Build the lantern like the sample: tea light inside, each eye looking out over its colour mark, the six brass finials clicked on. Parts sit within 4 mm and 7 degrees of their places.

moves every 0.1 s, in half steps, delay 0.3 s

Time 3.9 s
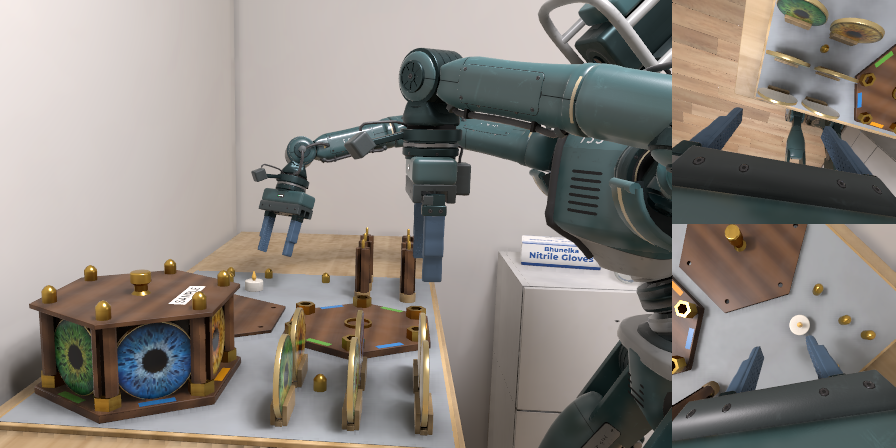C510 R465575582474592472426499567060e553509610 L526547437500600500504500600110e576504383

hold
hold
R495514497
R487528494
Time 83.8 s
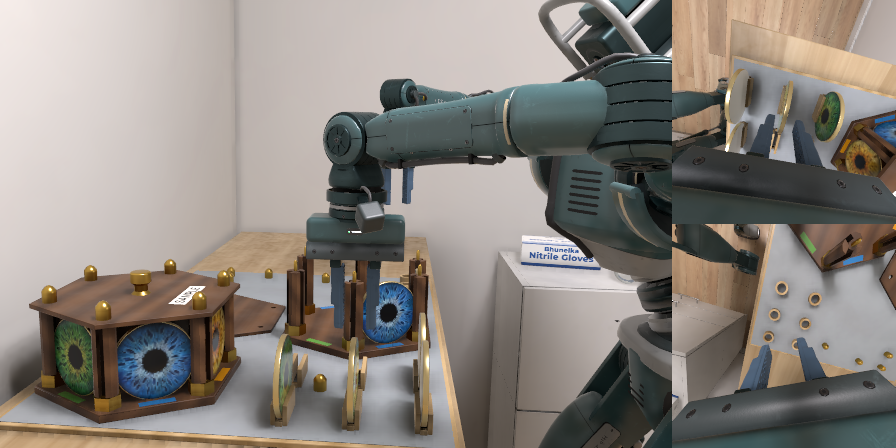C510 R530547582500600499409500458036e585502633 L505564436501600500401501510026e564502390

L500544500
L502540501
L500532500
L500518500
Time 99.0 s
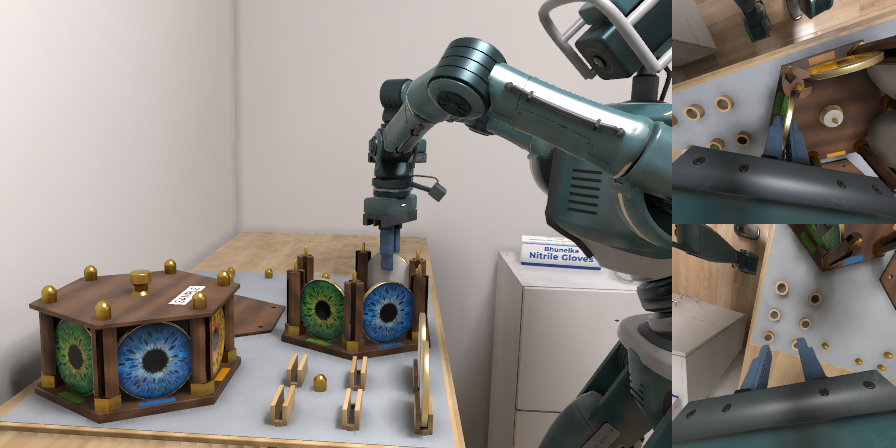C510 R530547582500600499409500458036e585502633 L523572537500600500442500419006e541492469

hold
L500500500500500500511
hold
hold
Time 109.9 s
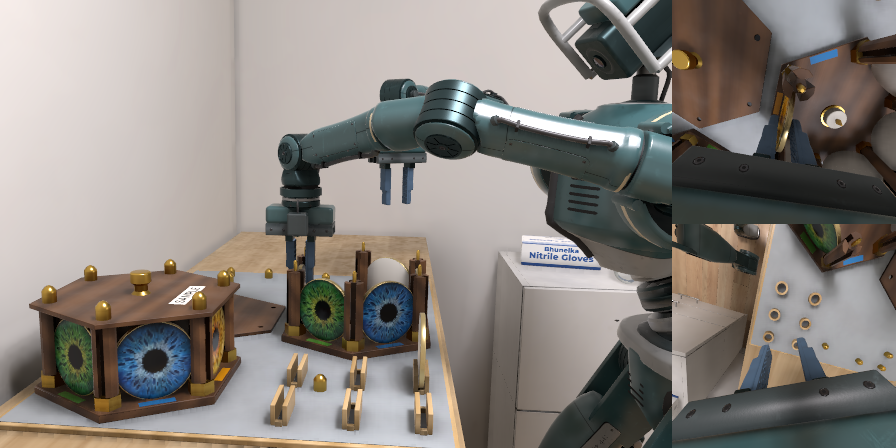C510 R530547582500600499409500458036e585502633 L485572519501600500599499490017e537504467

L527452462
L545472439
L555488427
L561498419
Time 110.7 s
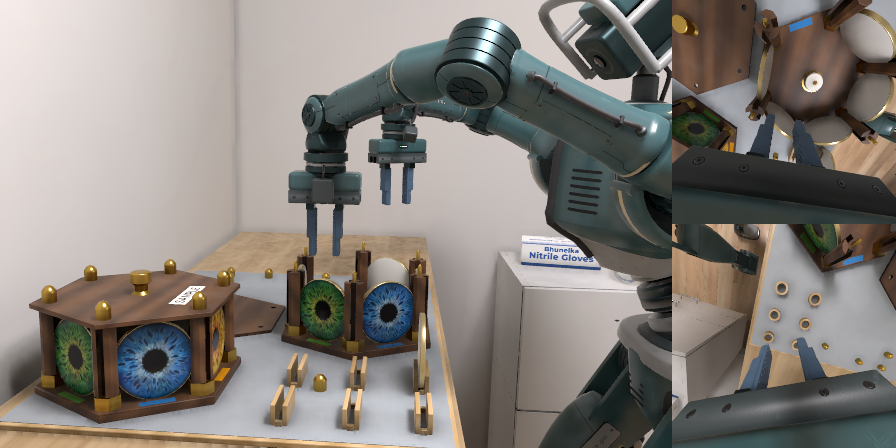C510 R530547582500600499409500458036e585502633 L496557503500600500599500490026e541486446

L562500417
L565500416e551486416
L564500418e557490419
L560506422
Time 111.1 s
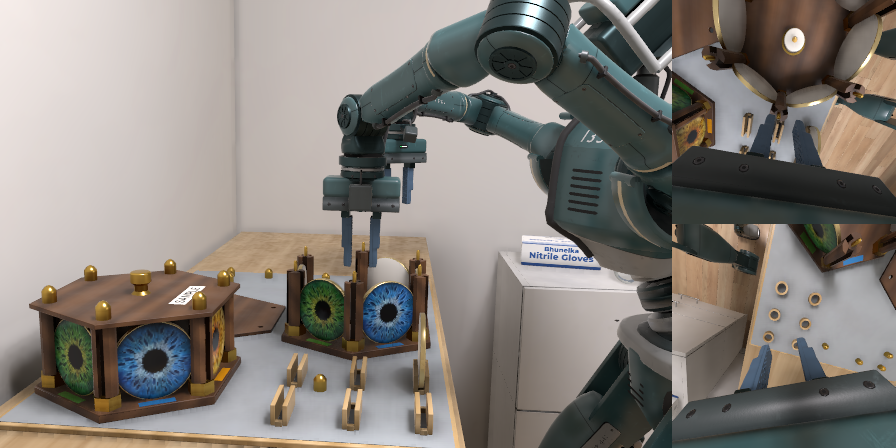C510 R530547582500600499409500458036e585502633 L512557484500600500599500490026e552480421

L551516431501502498500e543526423
L537524451e525538439
L519532474
L507526490
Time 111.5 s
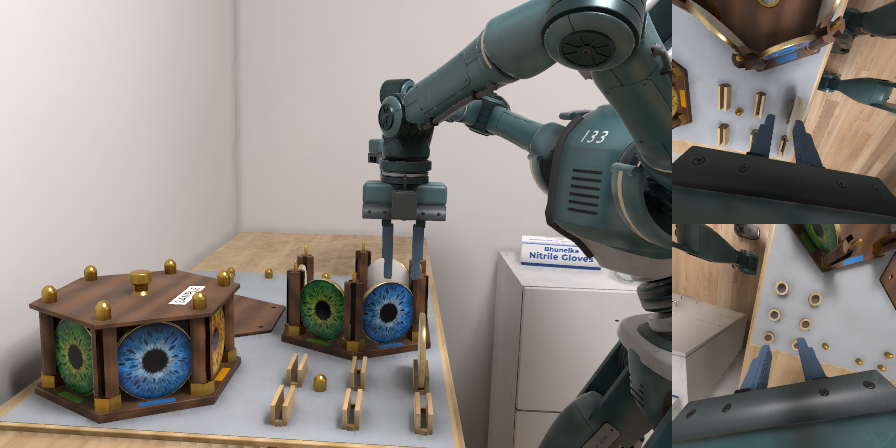C510 R530547582500600499409500458036e585502633 L524558468500600500599500490026e561479408

L502514496
hold
hold
L499500502
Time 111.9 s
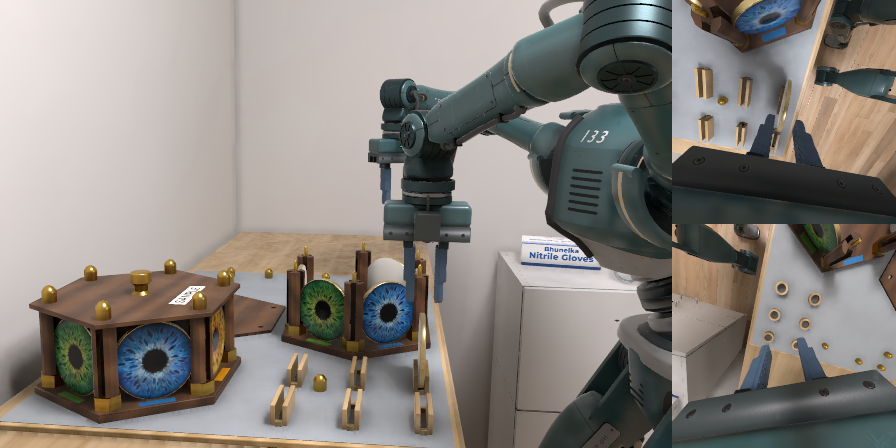C510 R530547582500600499409500458036e585502633 L529564462500600501599500489026e564485399

L499508502
L499520502499498502500e487522498
L499534502e482532496
L499542502
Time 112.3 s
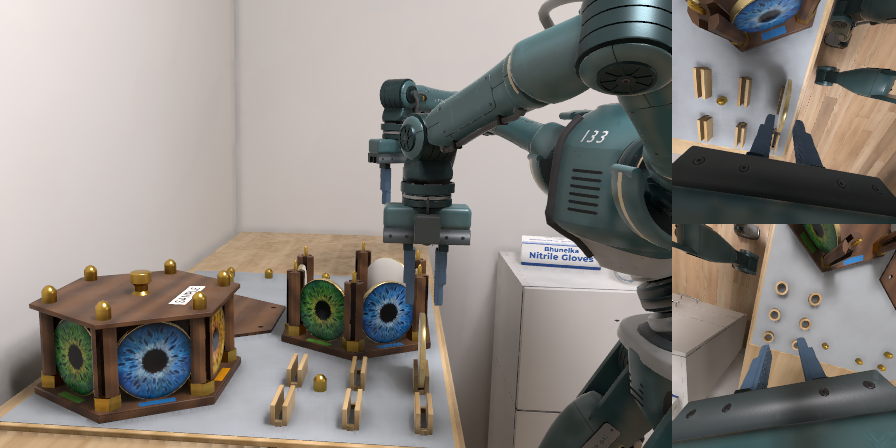C510 R530547582500600499409500458036e585502633 L529564461500600501599500489026e564485400

L499542502
L500538500
L500526500e489522499
hold
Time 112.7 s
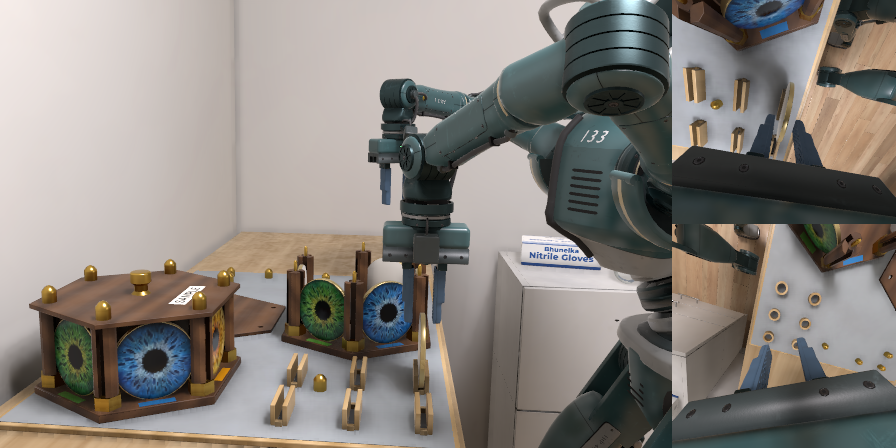C510 R530547582500600499409500458036e585502633 L528573462500600500600500490026e560491399

L500502500
hold
L500500500500500500474
hold
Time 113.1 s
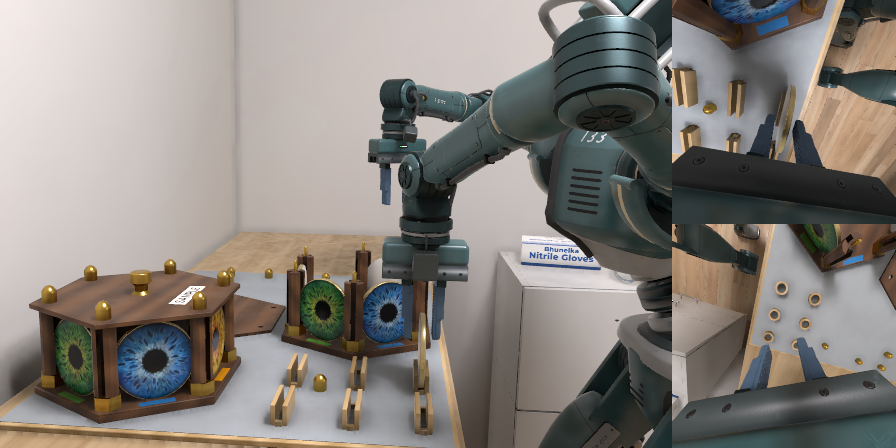C510 R530547582500600499409500458036e585502633 L528576462500600500600500490026e558493399

hold
hold
hold
hold
hold
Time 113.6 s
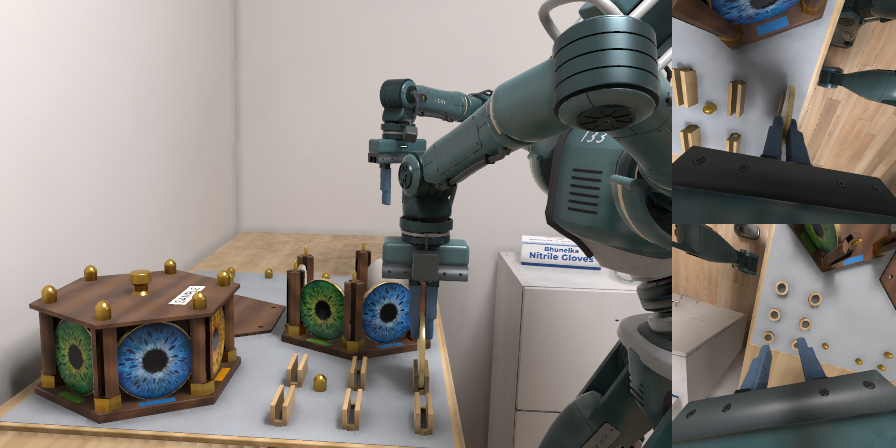C510 R530547582500600499409500458036e585502633 L528576462500600500599500490007e559493399

hold
L500482500
L500458500
L500430500
L499408502
L499398502
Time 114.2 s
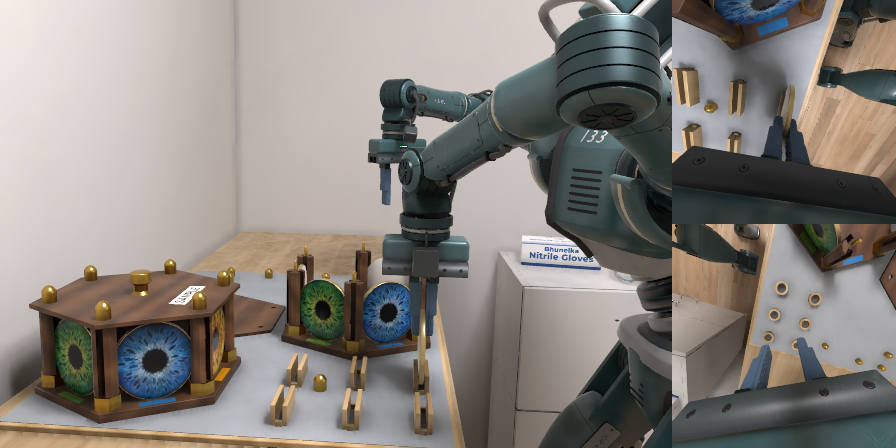C510 R530547582500600499409500458036e585502633 L528573462500600500599500490007e559493399

L497400505498502499500e522462506
L495422515499514497500e507468517
L491446529501530498500e492478525
L485470535500554500500
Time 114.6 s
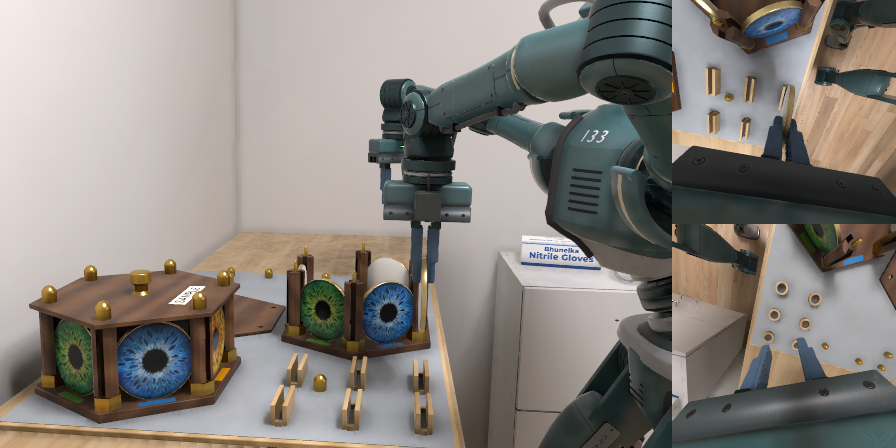C510 R530547582500600499409500458036e585502633 L528551462500600500599500489007e565485398

L483484541500574500500
L482494547500584500500
L479500552500586500500
L479502552500584500500
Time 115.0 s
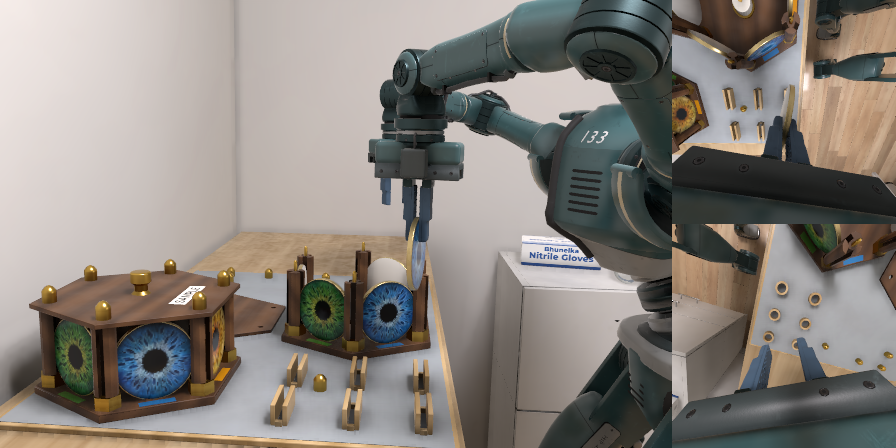C510 R530547582500600499409500458036e585502633 L526543468500600500592500461007e563482402

L481502553502584501500e464508543
L480502555502586501500e468508544
L480502555502586501500e467512546
L479502554500586500500e468516549
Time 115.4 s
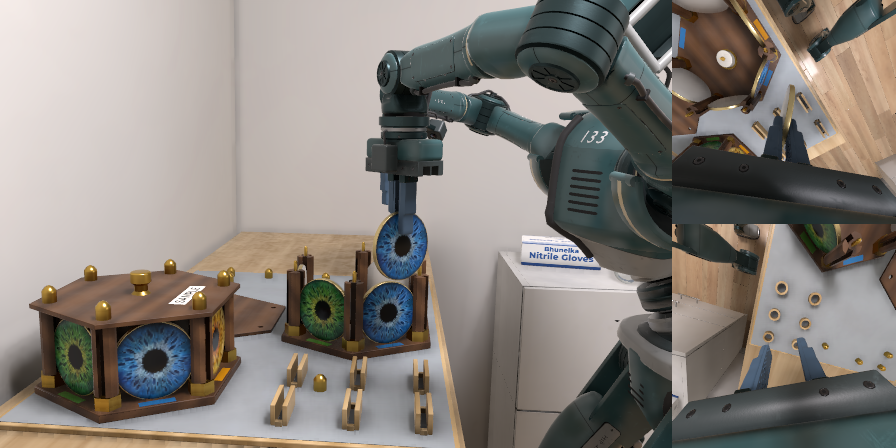C510 R530547582500600499409500458036e585502633 L522543480501600500545499411006e553485413

L479502554500584500500e470516548
L480502555500584500500e471518551
L480502555502584501500e474518550
L480502555500586500500e476518550
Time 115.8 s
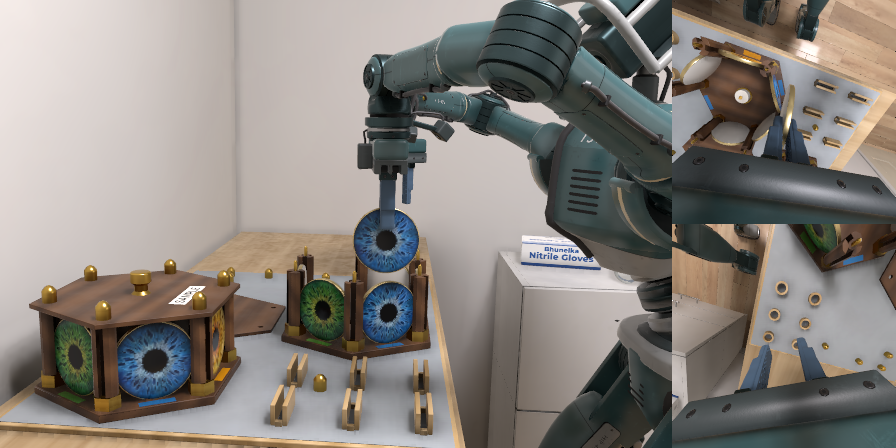C510 R530547582500600499409500458036e585502633 L517544492501600500483500401006e546488423

L479502554500586500500e479518554
L479502554502586501500
L480502555502586501500
L480500555500586500500
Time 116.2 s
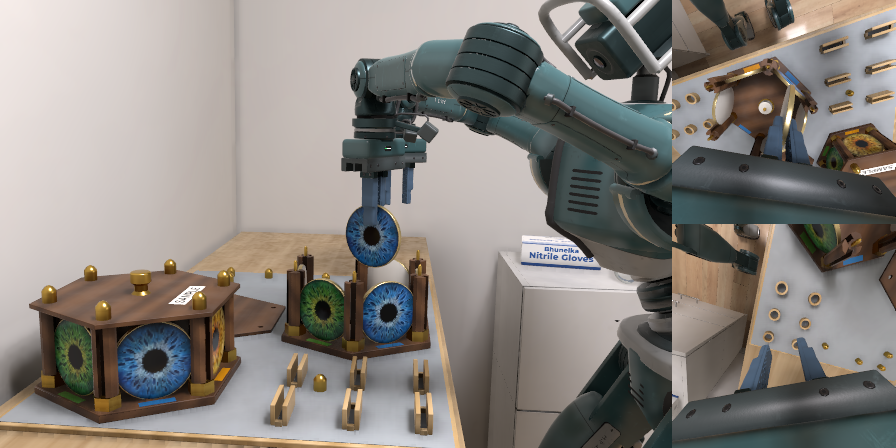C510 R530547582500600499409500458036e585502633 L513544504501600499429500430006e540491435

L480502555500586500500
L479502554500586500500
L479502554500586500500
L479502554502584501500
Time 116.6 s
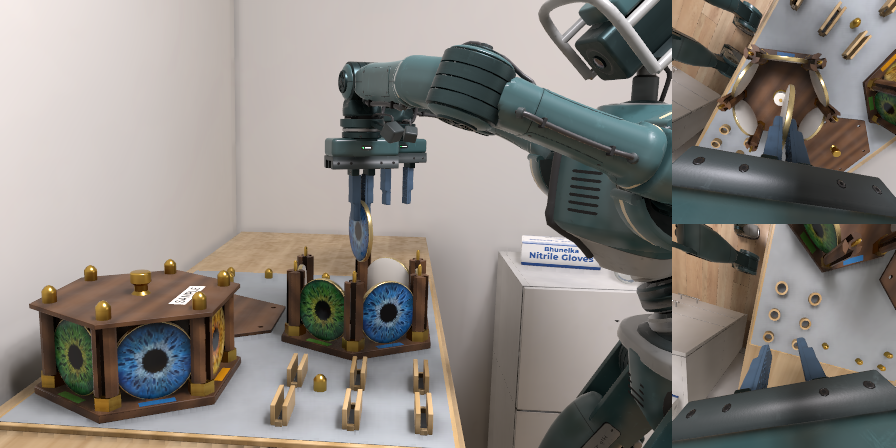C510 R530547582500600499409500458036e585502633 L508544515501600500401501485006e537496447

L480502555502586501500
L479500554500586500500
L480502555500586500500
L482506551500582500500
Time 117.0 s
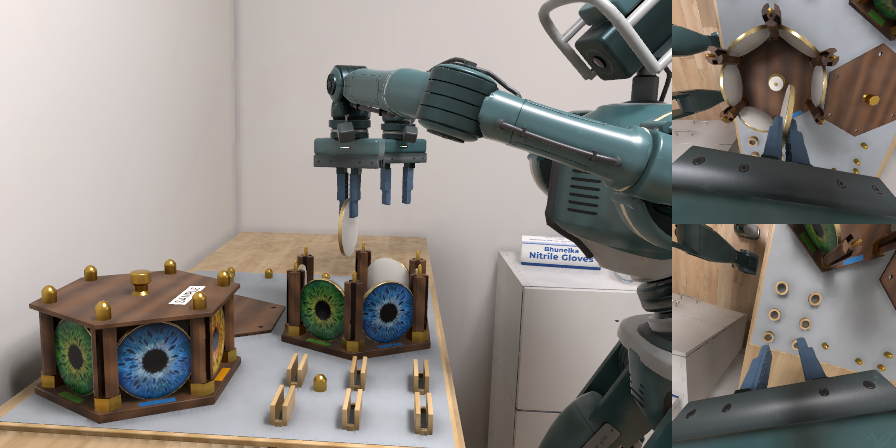C510 R530547582500600499409500458036e585502633 L504545525501600500408501539006e537499457

L485510541502574501500
L489522528502548501500
L494530513
L498520504
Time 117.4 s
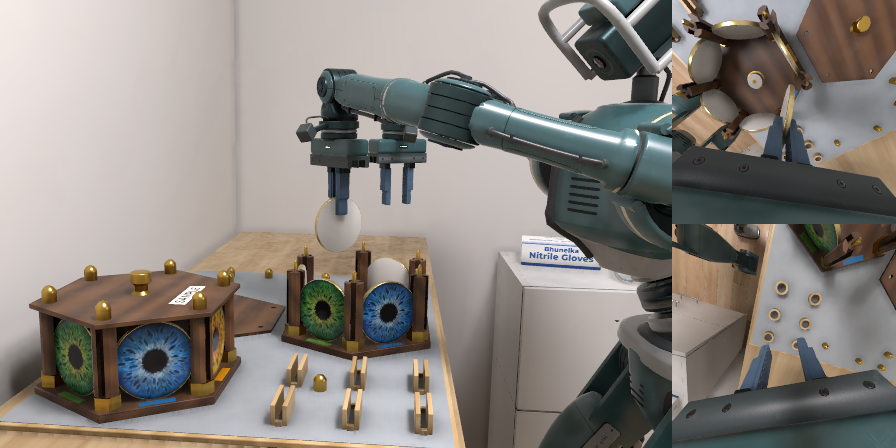C510 R530547582500600499409500458036e585502633 L500546537501600500452501588006e540503476

L500506500
hold
hold
L498506499
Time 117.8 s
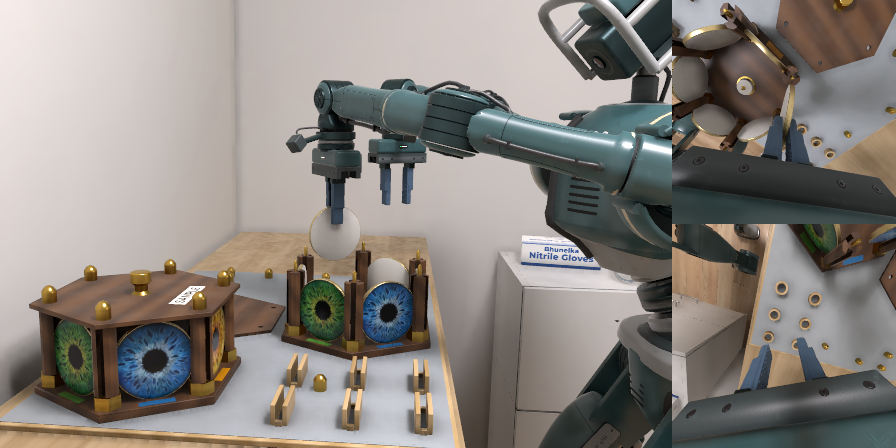C510 R530547582500600499409500458036e585502633 L499550539501600500459500591006e540505477

L501512498
L501520498
L500524500
L500530500
L500538500
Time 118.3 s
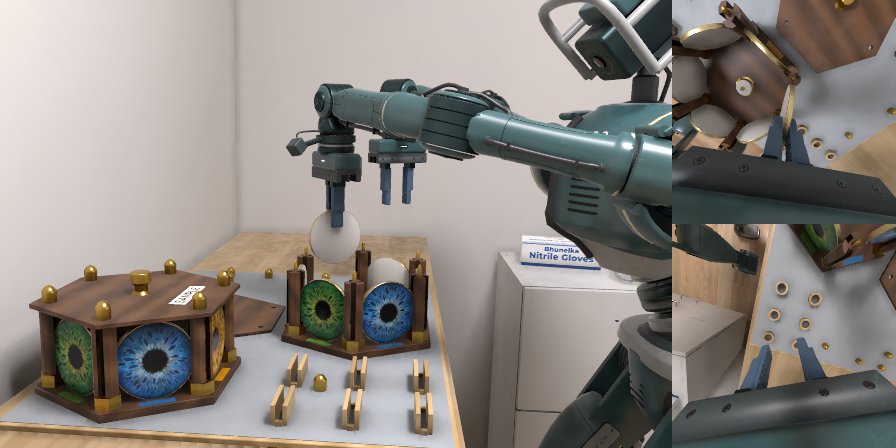C510 R530547582500600499409500458036e585502633 L499553539501600500459500591006e539506476

L500546500
L500552500
L500554500
L501550498
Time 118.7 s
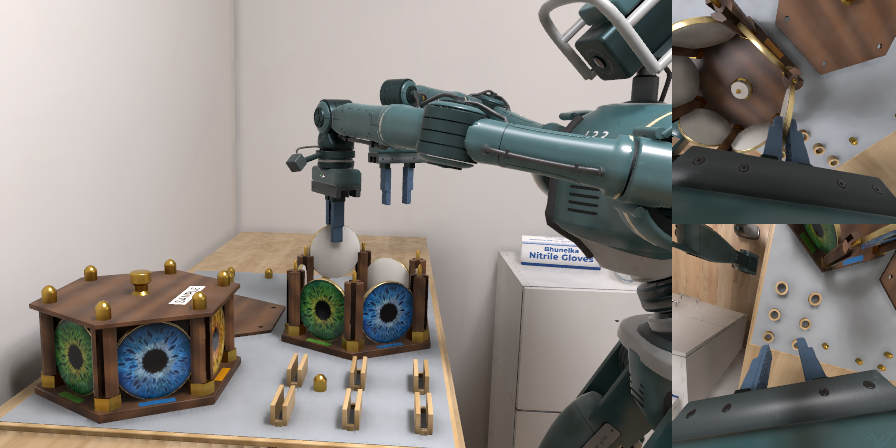C510 R530547582500600499409500458036e585502633 L499559539501600500459501591006e538509476

L500540500
L500528500
L500514500
hold
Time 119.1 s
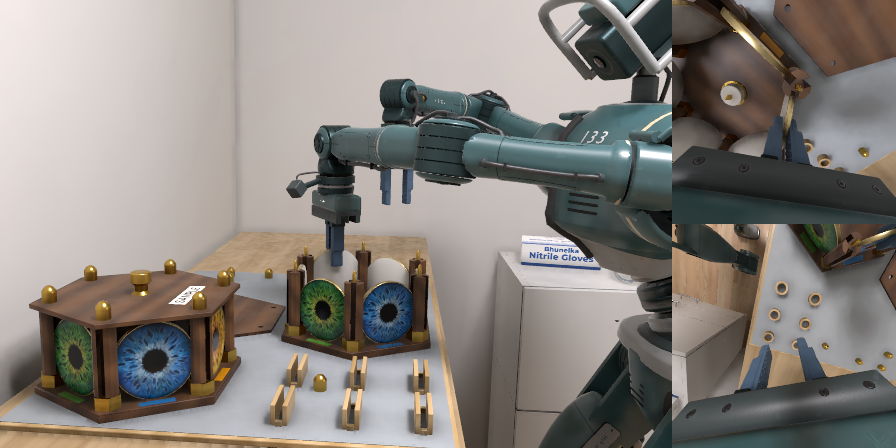C510 R530547582500600499409500458036e585502633 L499570539501600500459501591006e537515475

hold
R485508490497508501516 L500502500499500502511
R466514479493516501500 L500500500
R439526464488528503500 L500484500
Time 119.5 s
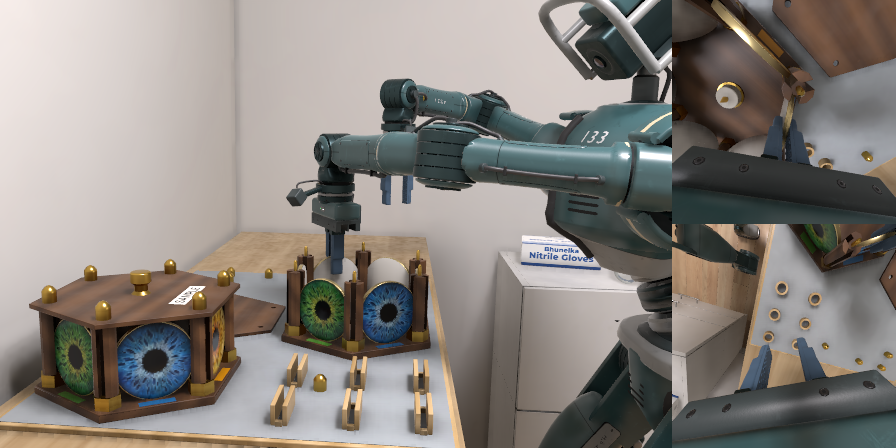C510 R530547582500600499409500458036e585502633 L499573539501600500459500591007e537517475

R417534451482538505500 L500464500
R406538446480542506500e441496465 L501444498
R402538444479544507500 L502436492501500498519
R402538444479544507500 L508442464
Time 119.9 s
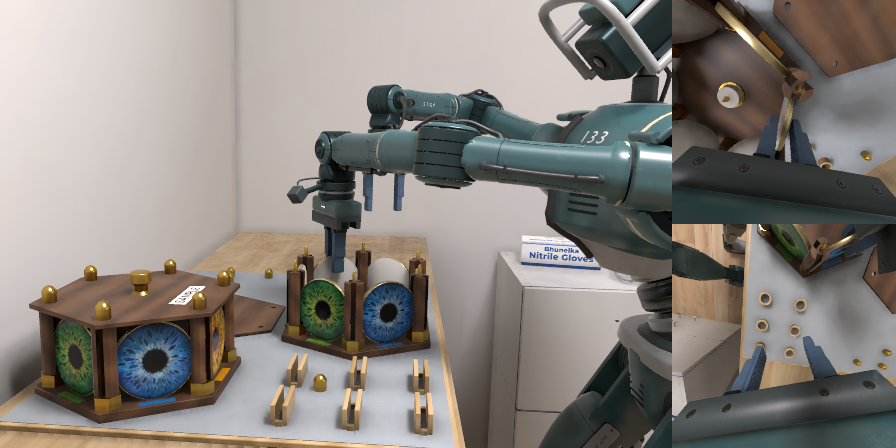C510 R518552575497600491403495477052e577502629 L499570539500600500459500591018e537515474

R401540443477546507500 L516456434
R402538444477544507500 L521474410
R402538446479544507500 L526484399e491474385
R402536446479544507500 L528488396498500499500e500482385
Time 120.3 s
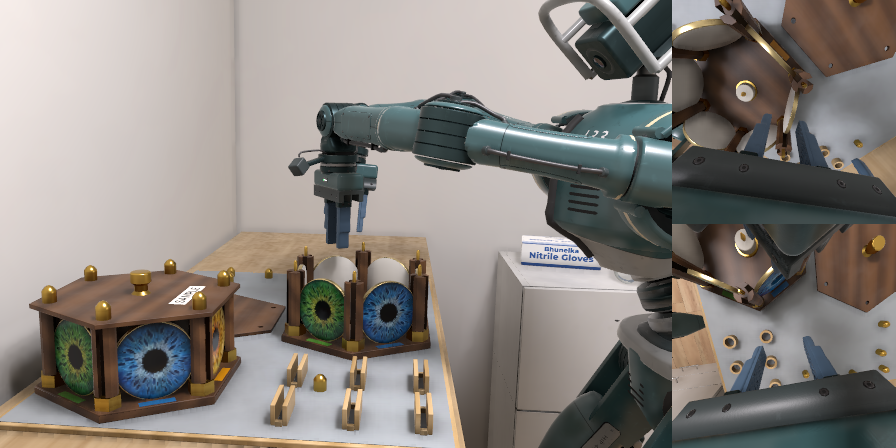C510 R500559564490597479401491506052e567502623 L500559534501600500459500591037e537509471

R400536445479546507500 L529488394e507490388
R397538446477546507500 L527490393e514494392
R399538447477546507500 L527490393
R401536448479544507500 L528490396
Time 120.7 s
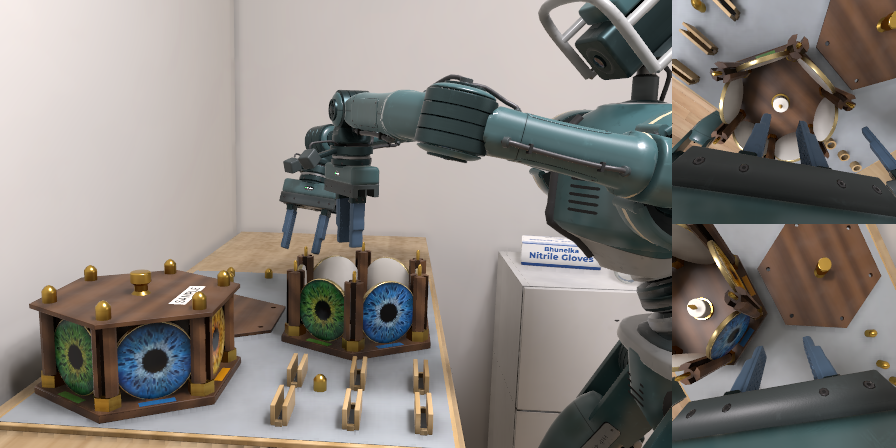C510 R477568551476592468410491543052e553509610 L506554510500600500459500591037e535504441

R406534451481542507500 L528488396
R427526463484534506500 L527488393
R450518476489524504500 L526488395
R474508490494512504500 L528488396
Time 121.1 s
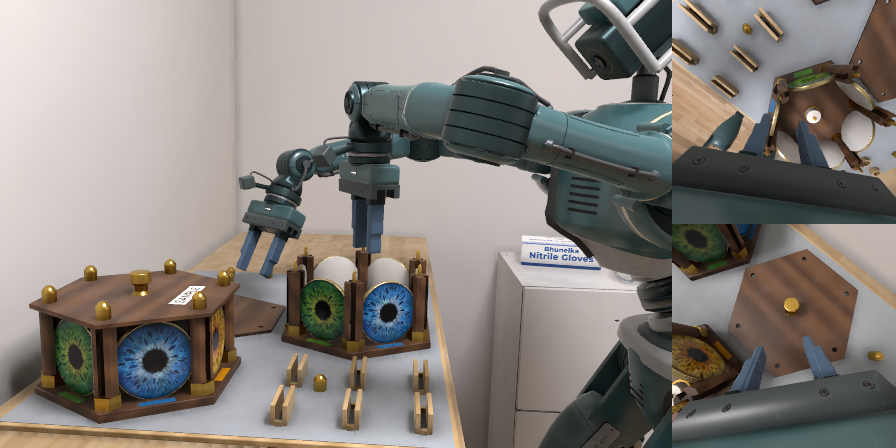C510 R456576540462585464428497570052e543517594 L512552488500600500459500591037e541504419

R491502496 L527490398
L526488395e567506421
L526488395e573504426
L526490399
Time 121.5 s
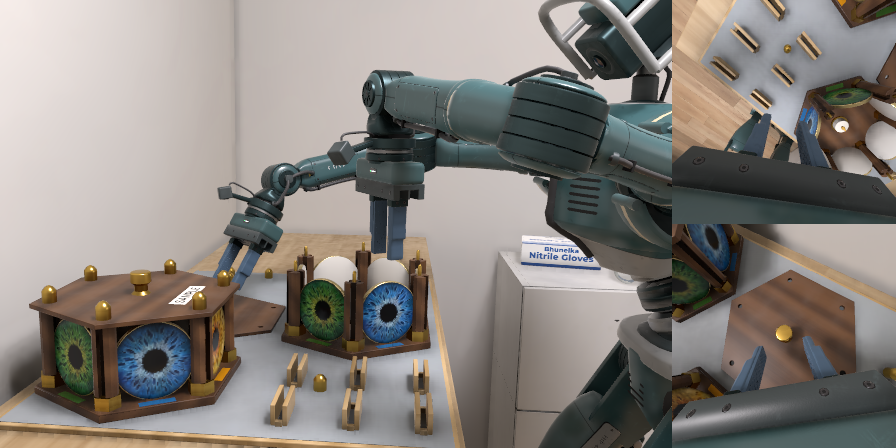C510 R449578536456582464436500577052e541520588 L518550465500600500459500591037e553506400

L526490404
L518492426
L512494452
L505498476
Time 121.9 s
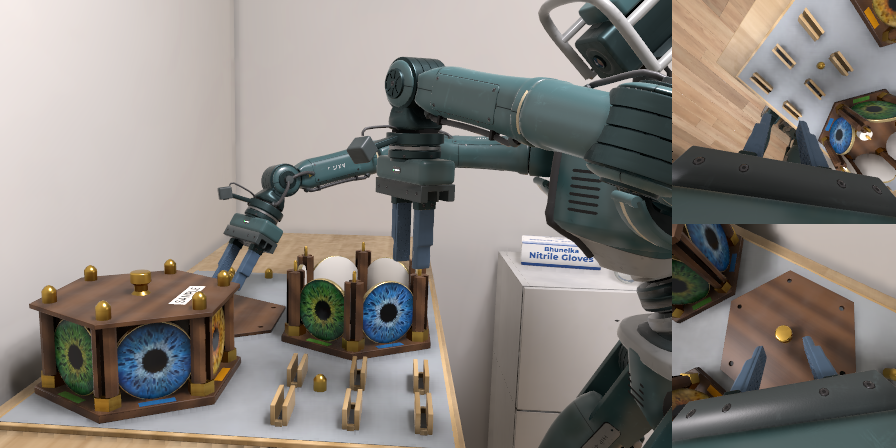C510 R449579536456582464436500577052e541520588 L524548446500600500459500591037e565507388

hold
L500500500
hold
hold
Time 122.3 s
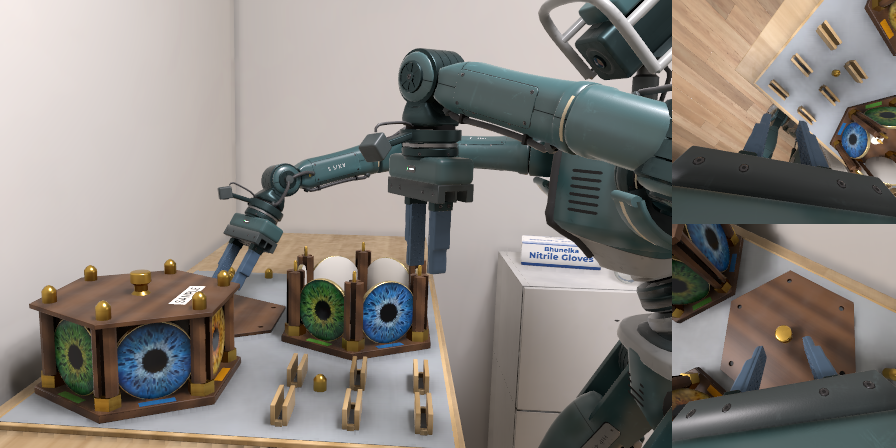C510 R449578536456582464436500577052e541520588 L526547437500600500459500591037e573510382

R494510495
R486522491
R483534485
R479536483500502500500
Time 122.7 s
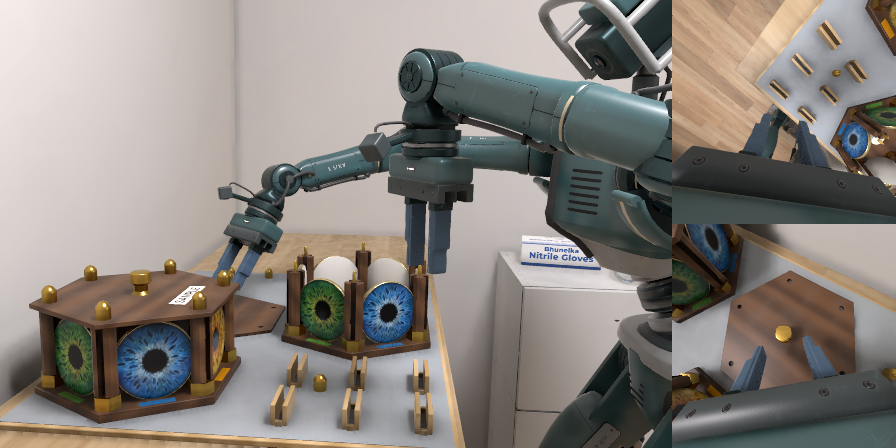C510 R449579536456582464436500577052e541520588 L526547437501600500459501591037e573510382

R481534484
R486528489
R492516494500500500500
hold
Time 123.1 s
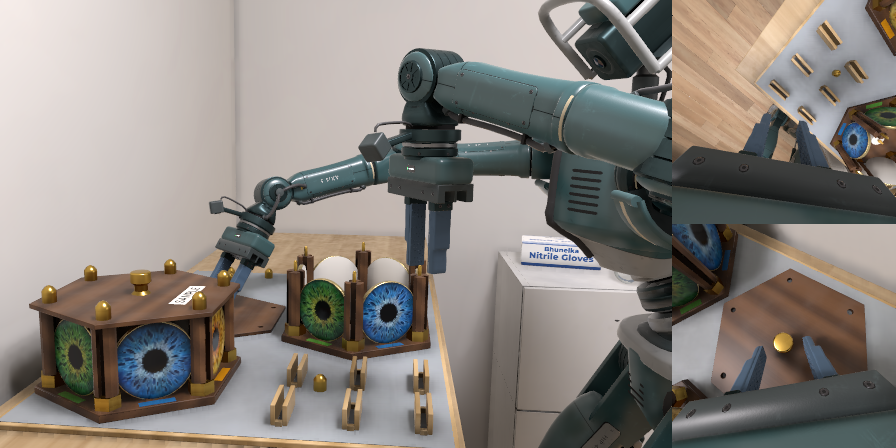C510 R445585533456582464437500577052e539525581 L526547437501600500459501591037e573510382

hold
R500500500500500500460
R499500502500500500460
R500500500500500500460
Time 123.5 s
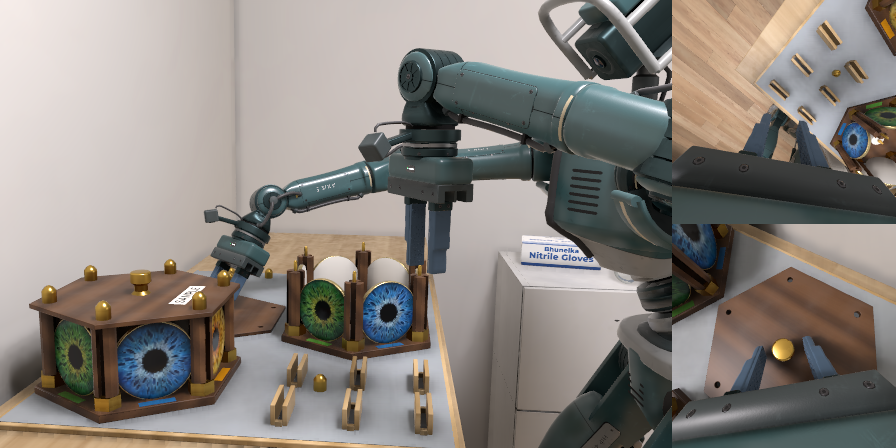C510 R444588532456582464437500577052e538529576 L526547437501600500459501591037e573510383

hold
R500500500500500500460
R500500500500500500460
hold
hold
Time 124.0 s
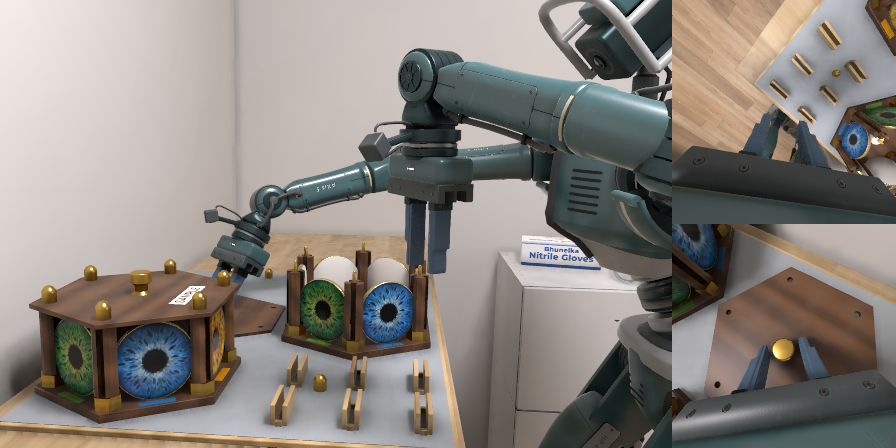C510 R444588532456582464437500577036e538529576 L526547437501600500459501591037e573510383

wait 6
R499484497
R499464497
R497432501
R499410502
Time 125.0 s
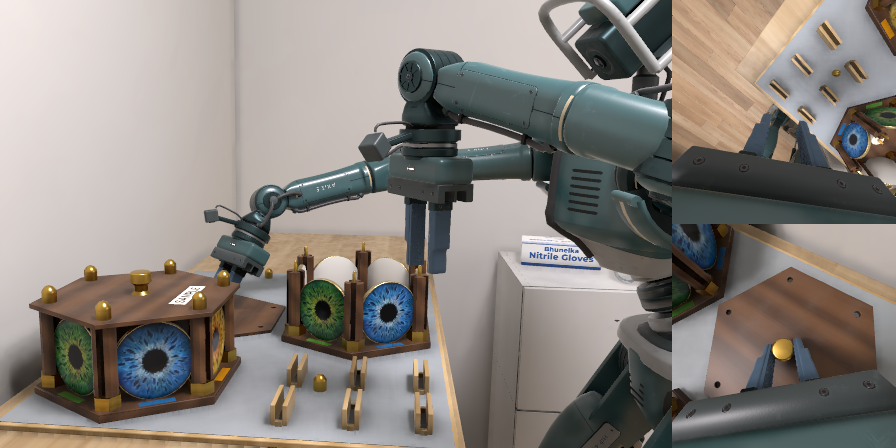C510 R444588532457583464436500577027e538529576 L526547437501600500459501591037e573510382

R500398500
R502398501
R507400499e505440507
R516404494
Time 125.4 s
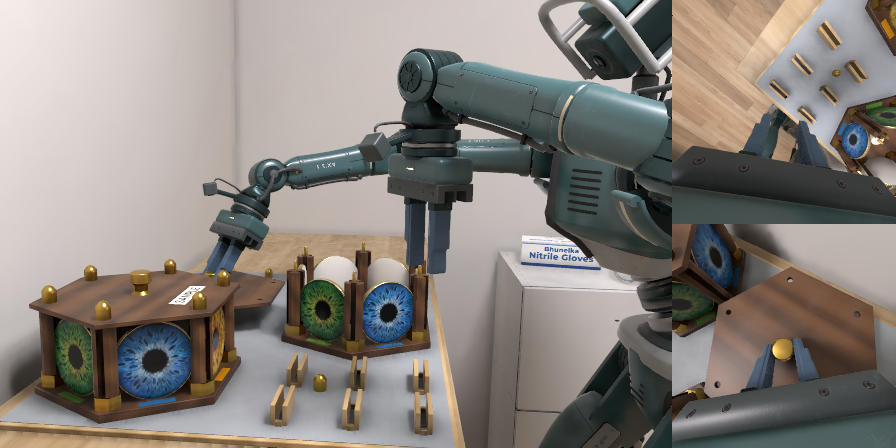C510 R444571532456582464437500577027e538519578 L526547437501600500459501591037e573510382

R542420487
R569440482
R591468477
R602488473
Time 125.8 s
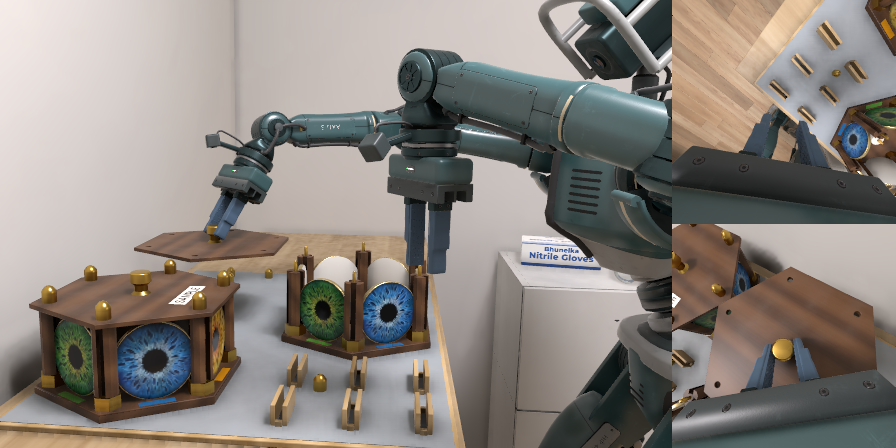C510 R448551530456583464437500577027e541507583 L526547437501600500459501591037e573510383

R605500471
R602500472
R604502472e534458530
R604502472
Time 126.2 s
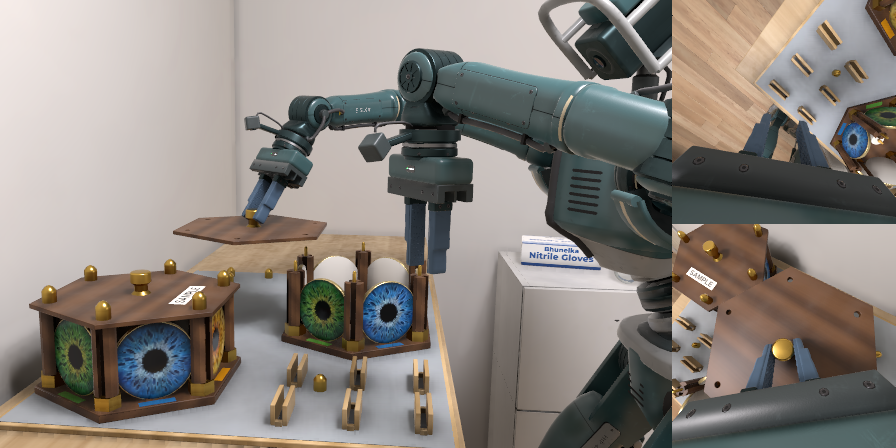C510 R466547526456582464437500577027e547498594 L526547437501600500459501591037e573510382

R604500472
R602500472
R595504473
R585510476e518474500
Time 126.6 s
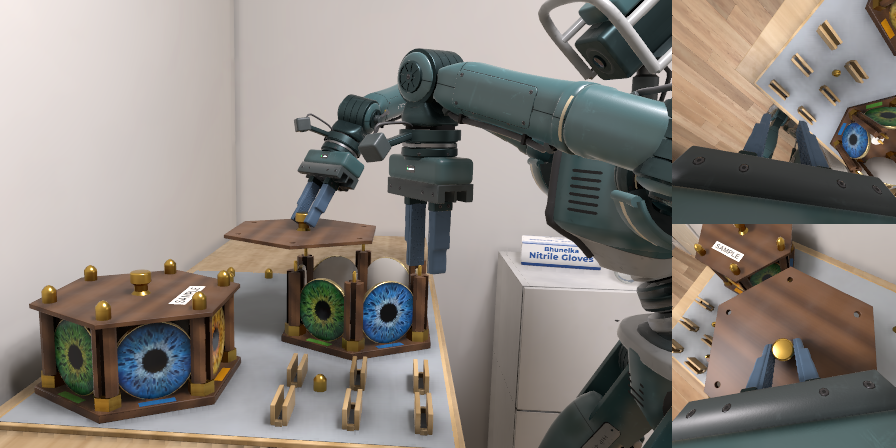C510 R491548520456583464437500577027e556488602 L526547437501600500459501591037e573510382

R553520486e506486496
R523528493e495500496
R505524498
hold
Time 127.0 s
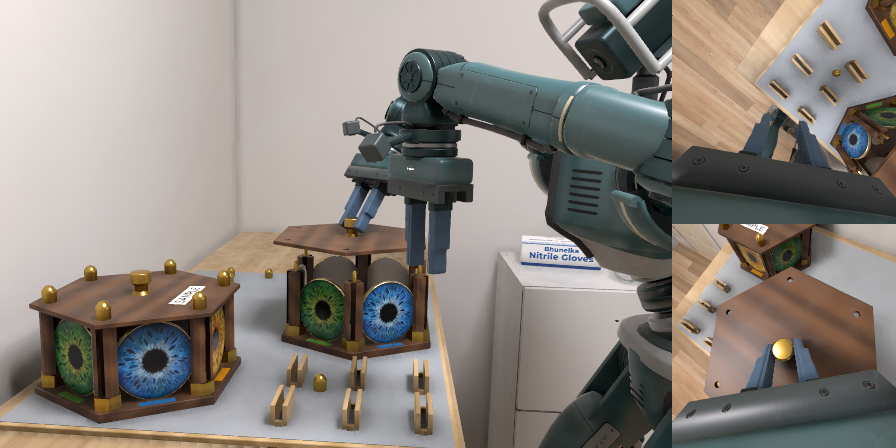C510 R507549516457583464436500577027e559484603 L526547437501600500459501591037e573510383

hold
hold
hold
R502502501
R501506503
